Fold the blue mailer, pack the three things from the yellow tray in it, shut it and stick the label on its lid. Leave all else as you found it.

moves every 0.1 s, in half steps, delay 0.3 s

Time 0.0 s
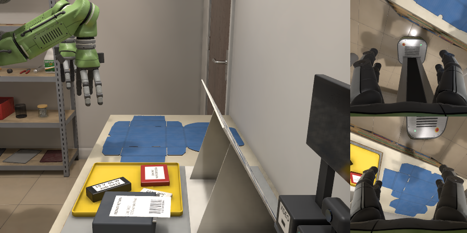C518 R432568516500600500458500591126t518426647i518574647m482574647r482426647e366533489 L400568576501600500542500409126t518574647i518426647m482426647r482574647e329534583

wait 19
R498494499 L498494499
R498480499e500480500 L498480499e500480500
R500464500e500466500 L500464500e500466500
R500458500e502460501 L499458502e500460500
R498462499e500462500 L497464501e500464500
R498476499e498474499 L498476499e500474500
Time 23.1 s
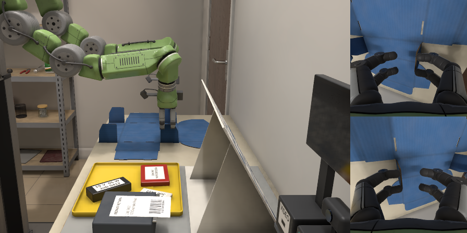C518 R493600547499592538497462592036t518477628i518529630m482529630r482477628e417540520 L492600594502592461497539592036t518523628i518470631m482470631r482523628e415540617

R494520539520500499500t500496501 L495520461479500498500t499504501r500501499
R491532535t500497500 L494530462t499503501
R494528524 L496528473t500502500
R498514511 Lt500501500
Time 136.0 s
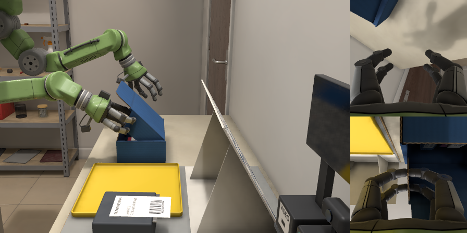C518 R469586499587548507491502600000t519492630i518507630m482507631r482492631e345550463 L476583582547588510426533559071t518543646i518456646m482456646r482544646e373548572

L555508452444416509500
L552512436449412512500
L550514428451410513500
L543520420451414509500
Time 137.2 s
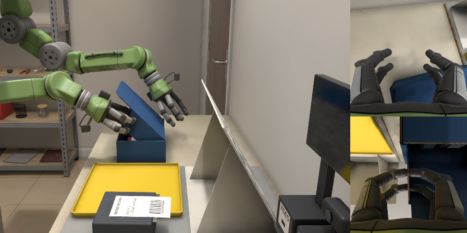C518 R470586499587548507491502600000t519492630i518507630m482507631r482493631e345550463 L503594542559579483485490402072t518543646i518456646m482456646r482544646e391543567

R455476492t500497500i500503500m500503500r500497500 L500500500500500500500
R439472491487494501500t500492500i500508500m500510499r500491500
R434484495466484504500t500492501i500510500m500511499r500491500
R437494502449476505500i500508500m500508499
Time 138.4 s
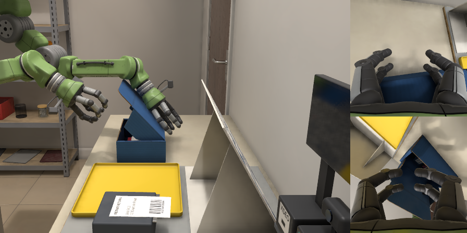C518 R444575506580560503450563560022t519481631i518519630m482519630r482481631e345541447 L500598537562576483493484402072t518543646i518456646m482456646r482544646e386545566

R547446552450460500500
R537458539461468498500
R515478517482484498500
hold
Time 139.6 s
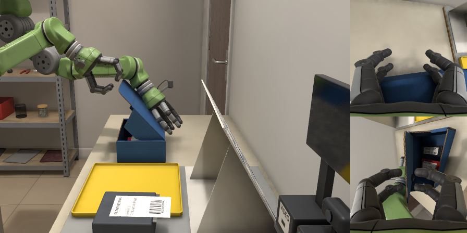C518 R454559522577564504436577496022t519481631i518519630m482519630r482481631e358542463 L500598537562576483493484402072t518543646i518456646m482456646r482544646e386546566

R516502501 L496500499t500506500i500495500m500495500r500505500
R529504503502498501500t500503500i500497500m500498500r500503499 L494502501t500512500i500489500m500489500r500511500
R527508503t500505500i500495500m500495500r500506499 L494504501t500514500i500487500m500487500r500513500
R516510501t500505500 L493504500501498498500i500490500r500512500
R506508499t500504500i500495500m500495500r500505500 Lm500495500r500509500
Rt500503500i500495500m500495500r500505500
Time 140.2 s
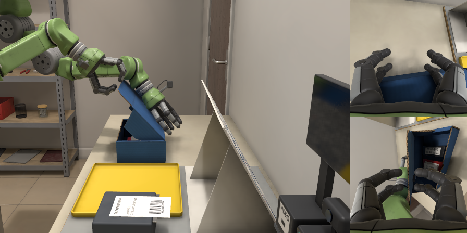C518 R457560522576564505436577496021t519482631i518519630m482519630r482481631e359542465 L499598537562576483493484402081t518549646i518452647m482452646r482548647e386547566

R497498501t500503500i500495500m500495500 Lm500498500r500504499
Rt500503500i500495500m500495500r500505500
Rt500504500i500501500m500501500r500505500
R497500501501500496500t500504500r500505500 Lr500501500
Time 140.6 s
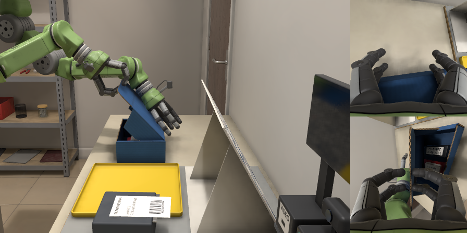C518 R460562522576564505436576496010t519487631i518513630m482513630r482488630e360543466 L499598537562576483493484402100t518558646i518442647m482443647r482560647e386547566

R488510500502502475500t500504500r500504500 Lr500499500
R479522498502502453500t500504500
R475526498501500451500t500501499i500496498m500496498r500503498 Lr500498500
R478526497503498459500t500506495i500487493m500487493r500511492 Lr500498500
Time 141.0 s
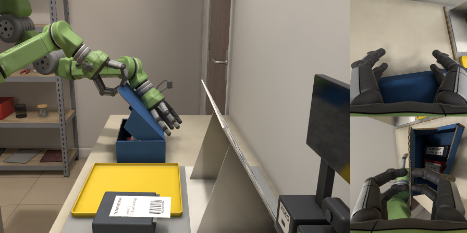C518 R459562522579561505439579497004t519492631i518513631m482513631r482494630e358544463 L499598537562576483493484402100t518558646i518442647m482442647r482561646e386547566

R484532499504498464500t500511490i500479486m500479486r500519485
R487538501501500469500t500513489i500478484m500477484r500522482 Lm500501500r500498500
R492544502500500481500i500479486
R499546502501500491500t499512491m500479486
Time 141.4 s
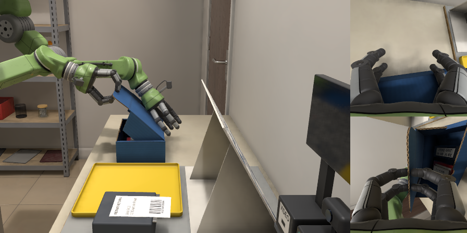C518 R456566522594533506467594499000t519494630i518510629m482511630r482495630e354547453 L499598536563576483493484401100t518558646i518442647m482441646r482560646e385547566

R509552501r500521485
R518554502501500503500
R527554503499500509500 Lr500502500
R534552503498500511500t500509494i500482489m500482489r500517490 L492510502
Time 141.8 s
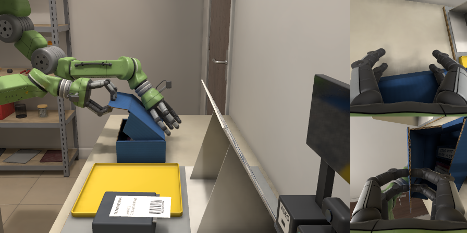C518 R454573522598521506479598499000t519495628i518510629m482510629r482495629e355550452 L499598536563576483493484401100t518558646i518442647m482442646r482557646e385547566

R544546502500500512500t500503499i500491495m500492495r500507498 Lr500503500
R544538502497500515500t500499502i500496497m500497497r500500502 Lr500503500
R526524500497500527500t500496504i500497496m500497496r500497505 Lr500503500
R507516500496500538500t500495506i500497496m500497496r500495507 Lm500501500r500503499
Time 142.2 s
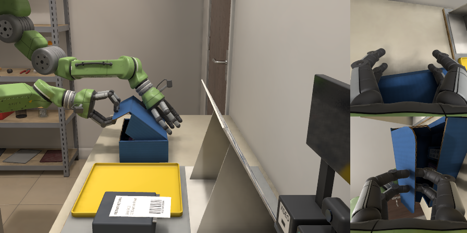C518 R457582522597524507476597499002t518495626i518514632m482513632r482495626e355552455 L500597537564575484494484402100t518558646i518442647m482442646r482556647e386547566

R501512498497502548500t500494507i500496495m500497495r500494507 Lr500503499
R501514498496500553500t500490508i500498494m500499495r500488509 Lr500504499
R503516499496500546500t500487510i500498494r500483513
R506520499497500534500t500484512i500498494m500498494r500480515
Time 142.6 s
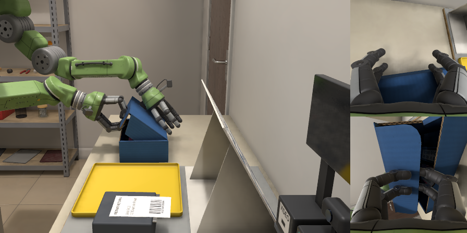C518 R462587523592539506461592498004t518498620i518517635m482517634r482499619e356551460 L499597537564575484494484402100t518558646i518442647m482442647r482557647e386547566

R510520499498500525500t500483514i500498494r500479516 Lr500505499
R512514500498500518500t500483513i500496494m500495494r500479515 Lm500499501
R507486500498502511500t500491506i500499500m500498500
R501462498t500499499i500503502m500503502r500489503 Lr500504499
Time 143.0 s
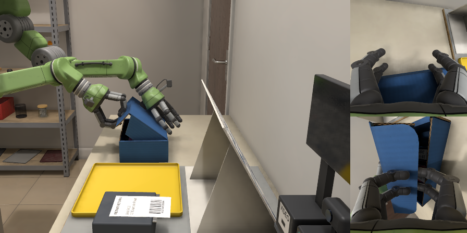C518 R459587522578562506438578497012t518492622i518520633m482520633r482493622e357547463 L500597537564575484494484401100t518558646i518442647m482443647r482556647e386547566

R507454500499502502500t500497497i500509503m500509503r500485500
R516462501499500497500t500492497i500513501m500514501r500480498 Lm500501500
R523462501501500491500t500492499i500511501m500511501r500481498
R526458500502502487500t500496500m500507500r500483499 Lm500501499r500504498
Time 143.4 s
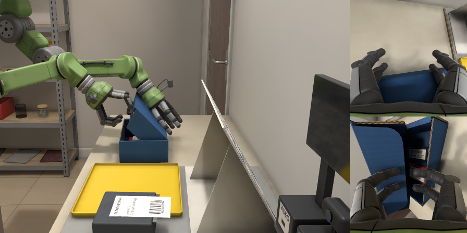C518 R460585522574567506433574496024t518476635i518517629m482516629r482476635e359546465 L500597537562576484494484401100t518558646i518442647m482441647r482558647e386546566

R522468500500502488500t500499500
R513482502t500499501i500498499m500497499r500507499
R507488500499500497500t500503499i500491497m500491497r500520496 Lr500503499
R506490499t500507498i500486495m500486495r500526493
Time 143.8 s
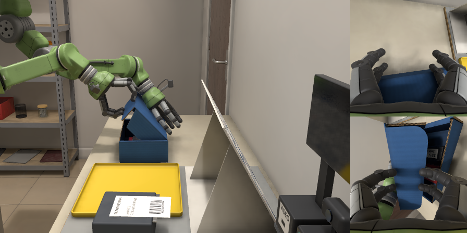C518 R464576523578562506438578496043t518469632i518529630m482529630r482460632e360546466 L500597537562577484494484401100t518558646i518442647m482442647r482558647e386546566

R506492499500500500500t500508497 Lm500499500
R504496501499500504500t500498499i500508503m500508503r500497502 Lm500498500
R506498502498500511500i500515505m500514505 Lr500504500
R509502501499500516500t500495501i500517505m500517506
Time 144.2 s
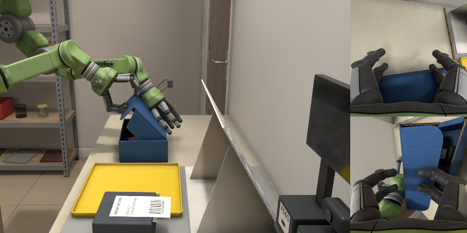C518 R467573523580560506440580496034t518472631i518522628m482522627r482473629e361545467 L500597537562577484494484401100t518558646i518442647m482443647r482558646e386546566

R509514501499500531500i500513503m500513504
R507522500496500538500i500510503m500510503 Lr500503500
R506518502498500525500m500507503r500499500
Ri500503502m500504503
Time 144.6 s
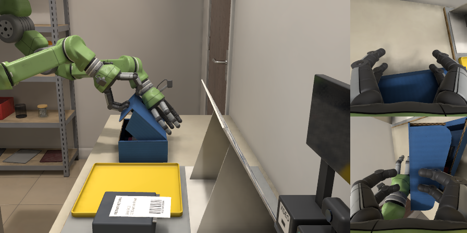C518 R468573523573568505432573496043t518470630i518530630m482530630r482471630e366544472 L499597537563576484494484401100t518558646i518442647m482442647r482559646e386546566

Ri500500501m500501502
Ri500498501m500499502 Lr500502500
Ri500496500m500497501
Ri500495500m500496501
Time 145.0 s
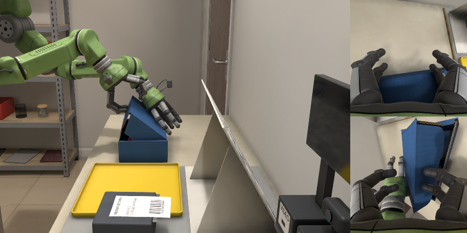C518 R469576523562579505421562495051t518470631i518537632m482536631r482470631e370542475 L499597537563576483494484402100t518558646i518442647m482442647r482559647e386547566

Ri500495499m500496501 Lr500501499
R501502498i500495499m500496501
Ri500495499m500496501
Ri500496499
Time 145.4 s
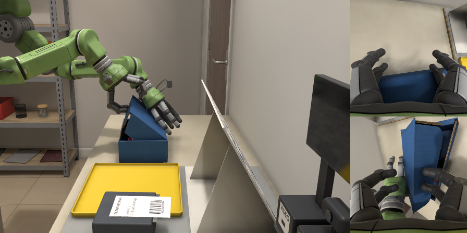C518 R469576523561579505421562495048t518470631i518534632m482534631r482470631e370542475 L499597537563576483494484402100t518558646i518442647m482442647r482559647e386547566

Ri500496499m500497501
Lm500499499
R503506499499500502500m500498501 Lr500501500
R507518500497498515500m500499501
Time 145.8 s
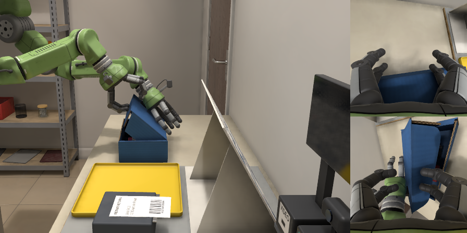C518 R469576523561579505421562495044t518470631i518530631m482530631r482470631e370542475 L499597537563576484494484402100t518558646i518442647m482442647r482558646e386547566

R511534502497498527500m500500501
R506544502498498525500i500501500
R497548501498500513500i500501501m500501501 Lm500499500
R488546500500500507500i500501501
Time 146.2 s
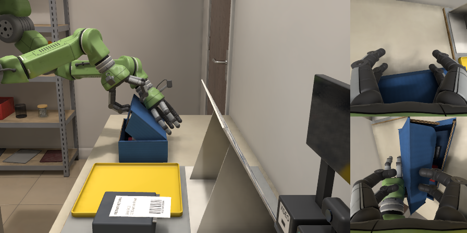C518 R469578523555583505417555493041t518470631i518528630m482528630r482470631e372542477 L499597537563576483494484402100t518558646i518442647m482442646r482558646e386547566

R486542500499500504500
R485534497
R485528497i500499500m500499499
R485524497
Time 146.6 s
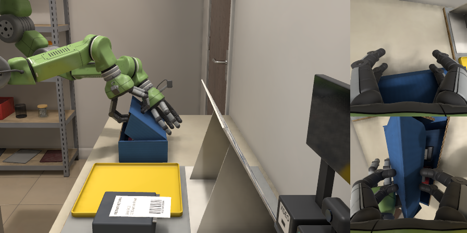C518 R468587523546589504412546493045t518469631i518530631m482530632r482470630e376542479 L499597537563576483494484402100t518558646i518442647m482442646r482558646e385547566

R487522498 Lm500499501
R489514498t500503500m500497499
Ri500497499r500502500
hold
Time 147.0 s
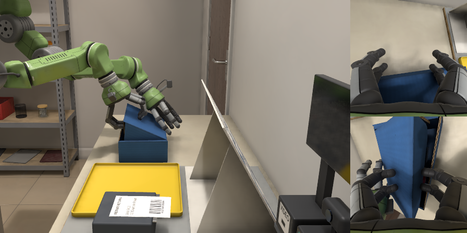C518 R466593523546589504412546493047t518468631i518532632m482532632r482469631e373543477 L499598537563576483494484402100t518558646i518442647m482441646r482559646e385547566

Rt500504499i500496498m500496498r500503500 Lm500501500r500500501
Rt500505499
Lm500502500r500499501
Rr500504499 Lr500499500
Rt500506499i500496499
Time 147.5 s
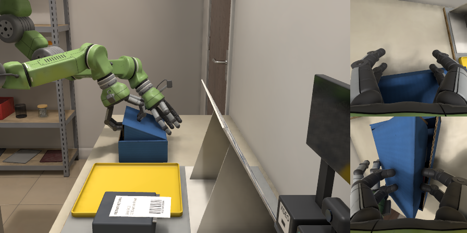C518 R465593523546589504412546492047t518468631i518531631m482531631r482469631e373543477 L499598537563576483494484402100t518558646i518442647m482441647r482559647e385547566

Rm500496498 Lr500499500
Rr500504499
Rt500506498 Lr500498500
hold
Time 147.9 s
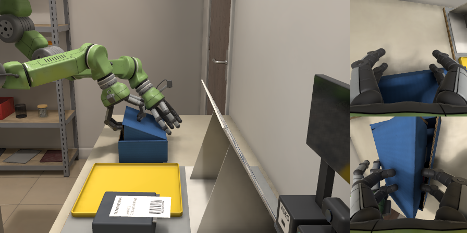C518 R465593523546589504412546492046t518468631i518531631m482531631r482469631e373543477 L499598537563576483493484402100t518558646i518442647m482442647r482559647e385547566

R494504498501500503500t500504499i500499499m500499500r500501500
R479510498501500506500t500503499r500500501
R466516497500500507500t500502500m500500501r500499501
R466518497499500509500i500499500m500500501 Lm500502499
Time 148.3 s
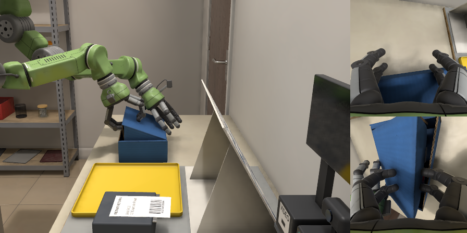C518 R465593523546589504412546492044t518470631i518530631m482530630r482470631e373543477 L499598537563576483494484402100t518558646i518442647m482442647r482558647e385547566

R473520497t500501500i500502501m500502501r500499500
R479524498r500499500
R484526499m500502500r500499500
R489526498t500501500r500499500 Lm500500501
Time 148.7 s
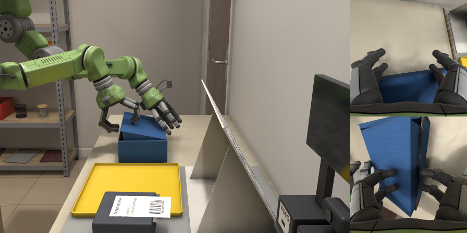C518 R460596523542591504409542492044t518470631i518530630m482530631r482469631e371543476 L499598537563576483494484402100t518558646i518442647m482442646r482558646e385547566

R491526499t501500500 Lm500499501
R496520499
R497514501t500499500 L497504501
L511494502r500498501
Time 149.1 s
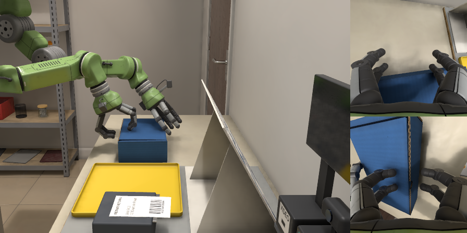C518 R457601522541591504409541492046t518469631i518532631m482532631r482468631e369544475 L499598537563576483493484402100t518558646i518442647m482443646r482558646e385547566

R497506498 L522478507502500501500t500497500i500502500m500503500r500496500
R492480497t500500502 L505462525502498508500t500494500i500505500m500505500r500495500
R488450492499502502500t500500502 L474452543502496518500m500505500
R493430478500512493500 L457450551502496523500i500505500m500505500r500495500
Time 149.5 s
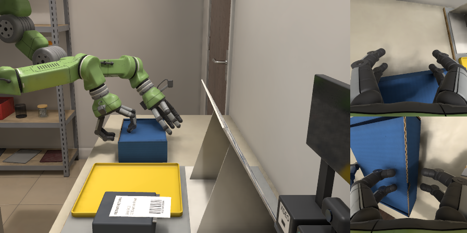C518 R457602522542591504410542493047t519468630i518532631m482532631r482466631e369545474 L501596537562576484494484401100t518558646i518442647m482442647r482557647e388546566

R496428459499524483500t500499500 L453448553503496524500i500505500m500505500r500495500
R499432447498532477500 L453450553505494525500t500498500i500505500m500505500r500495500
R505440446498532477500 L458454549505494522500t500497500i500505500m500505500r500495500
R506464466499520487500 L475472531503498514500t500497500i500505500m500505500r500495500
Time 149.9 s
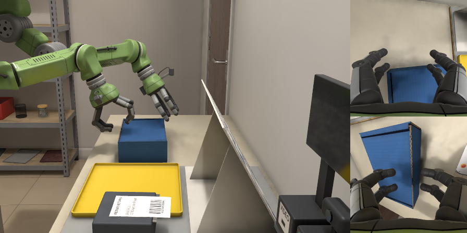C518 R456590517547588500412547501048t519468632i518532631m482532631r482468631e365542471 L494586548551585487499485401089t518553646i518448647m482448647r482551647e387541568

R503488488499508494500 Lt500496501i500505500m500505500r500495499
Lt500496501i500505498m500505498r500495497
L500498500t500496500i500505496m500505496r500495495
Lt500497499i500506493m500506493r500495493
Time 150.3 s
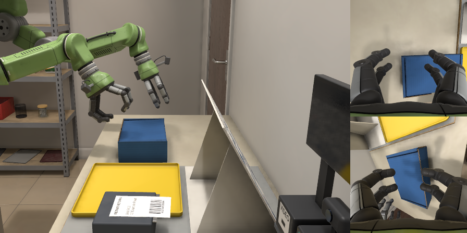C518 R457581509555583492418556514048t519467632i518532631m482532631r482468631e361541469 L488580555542590489502487401081t518550646i518453647m482453646r482546647e387538569

Lt500497499i500505493m500505493r500495493
Lt500496496i500504493m500504493r500496493
Lt500494493i500504493m500504493r500496493
Li500504493m500504493r500496493
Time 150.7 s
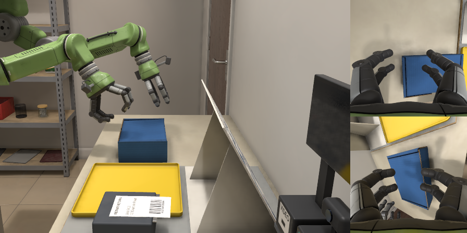C518 R457581510556583491418556514048t519467632i518532631m482532631r482468631e361541469 L488580555542590490502487401068t518545646i518461641m482461641r482539640e387538569

Lt500495493i500505494m500505494r500495495
Lt500496494i500505497m500505497r500495498
Lt500496494i500505499m500505499r500495500
Lt500496495i500505500m500505500r500495500
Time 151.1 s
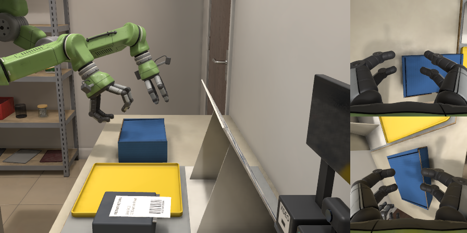C518 R457581510556583491418556513048t519467632i518532631m482532631r482468631e361541469 L488580555542590490502488401056t518539640i518467633m482467633r482533632e387538569

Lt500496496i500505500m500505500r500495500
Lt500496498i500505500m500505500r500495500
Lt500496499i500505500m500505500r500495500
Lt500497500i500505500m500505500r500495500
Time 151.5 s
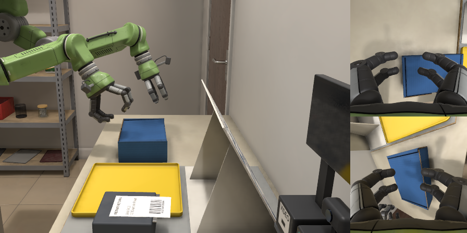C518 R457581510556583491418556513048t519467632i518532631m482532631r482468631e361541469 L488580555542590490502487401045t518533632i518472631m482472631r482527631e387538569

Lt500495500i500505500m500505500r500495500
Lt500494500i500505500m500505500r500495500
Lt500494500i500505500m500505500r500495500
Lt500495500i500505500m500505500r500495500
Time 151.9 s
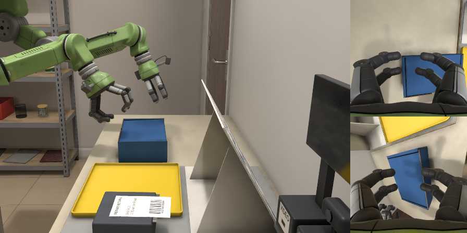C518 R457581510556583491418556513048t519467632i518532631m482532631r482468631e361541469 L488580555542590490502487401035t518529631i518478631m482478631r482522631e387538569

Lt500495500i500505500m500505500r500495500
Lt500495500i500505500m500505500r500495500
Lt500495500i500505500m500505500r500495500
Lt500495500i500505500m500505500r500495500
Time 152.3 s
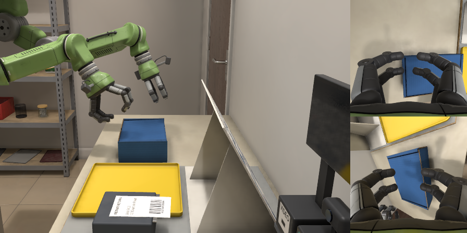C518 R457581510556583491418556513048t519467632i518532631m482532631r482468631e361541469 L488580555542590490502487401022t518522631i518484631m482484631r482516631e387538569

Lt500495500i500505500m500505500r500495500
Lt500495500i500505500m500505500r500495500
Lt500495500i500505500m500505500r500495500
Lt500495500i500505500m500504500r500496500
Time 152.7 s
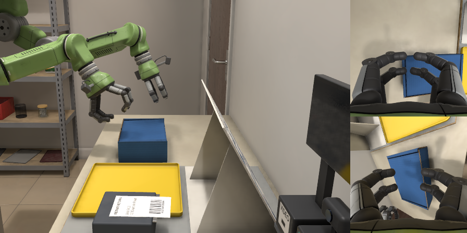C518 R457581510556583491418556513048t519467632i518532631m482532631r482468631e361541469 L488580555542590490502487401010t518516631i518489631m482489631r482510631e387538569

Rt500499501i500502502m500501502r500499501 Lt500495500i500503500
Rt500492508i500510509m500509509r500491508 Lt500495499m500503499
Rt500477515i500525515m500524515r500476515 Lt500499499i500501499m500502499
Rt500467514i500535514m500535514r500465514 Lt500498498i500505497m500505497r500494497
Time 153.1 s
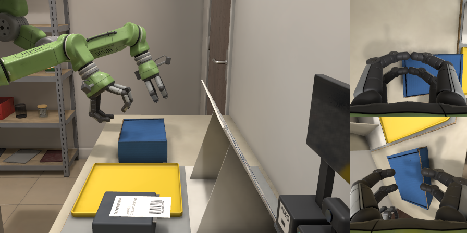C518 R457581510556583491418556513048t519467632i518532631m482532631r482468631e361541469 L488580555542590490502487401000t518510631i518495631m482493632r482507632e387538569

Rt500472507i500531507m500531507r500469507 Li500505497
Rt500481501m500519501r500481501
Rt500491499i500507499 Lm500505497
hold
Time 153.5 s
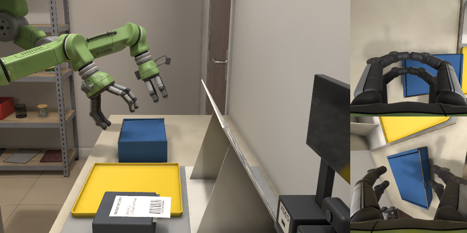C518 R457581510556583491418556513107t519440648i518562647m482562647r482438647e361541469 L488580555542590490502487401000t518508631i518495631m482494631r482506632e387538569

hold
R497498501 Li500503498r500496497
Re502508501 Le504506501
Re503518502 L497496501m500504497e506514499
R498498499e505522503 Le507518500
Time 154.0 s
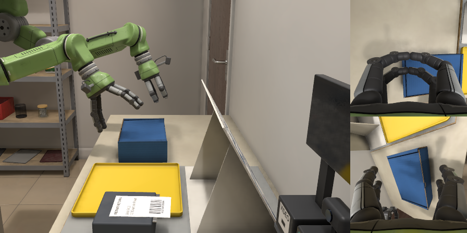C518 R457581510556583491418556513126t519426647i518574646m482574647r482426647e361541469 L488580555542590490502487401000t518508631i518496631m482494631r482506632e387538569

Re505520503 L498498499t500499499r500496498e508520498
Re506520506 Lr500497498e508516498
R497500501e504514505 L498500499m500503498e506510499
L497500501
